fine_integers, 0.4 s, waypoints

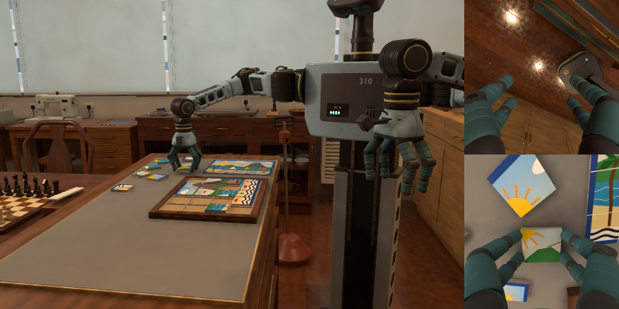R 180 -588 29, 0 0 -100, -26 96 0, 51, tips 19 -34 131, 19 33 131, -19 33 131, -19 -33 131. L 508 198 180, 0 0 -100, -59 -81 0, 75, tips 19 46 130, 19 -46 131, -19 -46 131, -19 46 131. Base. Camera 1269 332 397, -82 -53 -22, -54 84 -2
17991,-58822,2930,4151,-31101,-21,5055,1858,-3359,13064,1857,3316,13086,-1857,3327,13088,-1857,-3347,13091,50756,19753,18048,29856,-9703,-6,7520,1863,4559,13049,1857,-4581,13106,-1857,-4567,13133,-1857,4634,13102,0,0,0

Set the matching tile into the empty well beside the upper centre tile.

22090,-54675,6094,8235,-30365,-21,3556,1858,-2170,12867,1857,1421,12688,-1857,1397,12683,-1857,-1396,12691,50750,19775,18048,29849,-9702,-4,7538,1863,4581,13048,1857,-4617,13104,-1857,-4565,13122,-1857,4653,13111,-3,-4,1
